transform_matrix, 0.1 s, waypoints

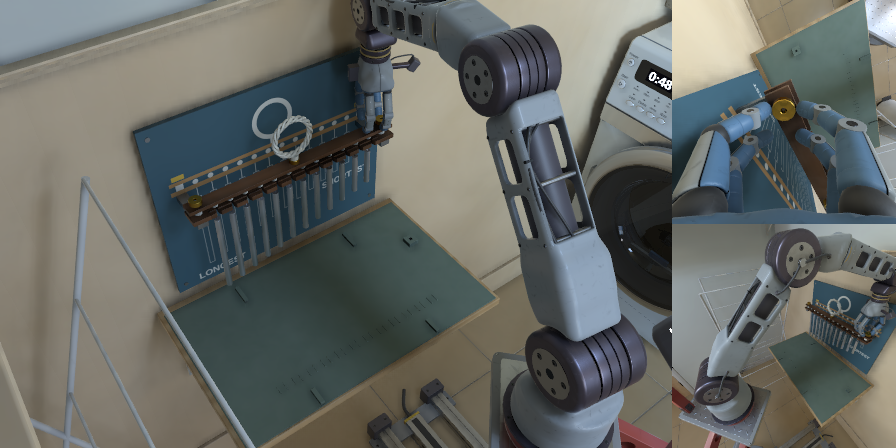R 649 -519 353, 0 -1 -100, -40 92 -1, 27, tips 18 -21 147, 18 22 147, -18 21 147, -18 -21 147. Base. Camera 505 582 1165, 14 -69 -71, -98 -19 -1
matrix: -0.919 -0.395 0.002 0.649 -0.395 0.919 -0.006 -0.519 0.001 -0.006 -1.000 0.353; gripper: 0.027; thumb: 0.018 -0.021 0.147; index: 0.018 0.022 0.147; middle: -0.018 0.021 0.147; ring: -0.018 -0.021 0.147
base: 0.000 0.000 0.000

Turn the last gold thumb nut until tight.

matrix: -0.949 -0.314 0.001 0.649 -0.314 0.949 -0.006 -0.519 0.001 -0.006 -1.000 0.353; gripper: 0.007; thumb: 0.018 -0.016 0.147; index: 0.018 0.016 0.147; middle: -0.018 0.017 0.147; ring: -0.018 -0.017 0.147
base: 0.000 0.000 0.001
